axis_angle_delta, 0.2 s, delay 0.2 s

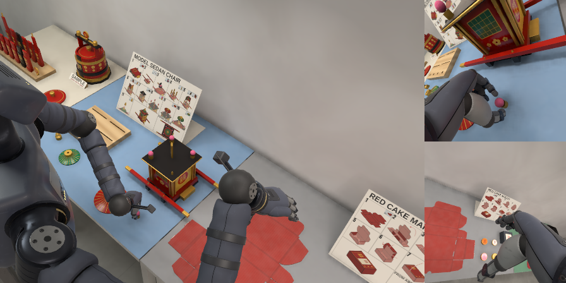R 540 -300 549, 0 0 -100, 100 0 0, 96, tips 15 -12 123, 21 106 124, 4 106 125, -13 107 122, -28 104 102. L 344 174 35, 0 0 -100, -55 -84 0, 17, tips 15 -24 124, 15 -68 126, 6 -43 74, -10 -40 66, -22 -39 60. Camera 160 -680 1353, 34 59 -73, 89 -45 6

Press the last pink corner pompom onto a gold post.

right position: 0.0 0.0 0.0
left position: 0.0 -0.1 -1.1; rotation: -0.87 -0.39 -0.30 0.1; gripper: 0.7; thumb: 0.0 -0.6 0.0; index: 0.1 1.0 0.0; middle: 0.0 0.0 0.0; ring: 0.0 0.1 -0.1; little: 0.0 0.0 0.0
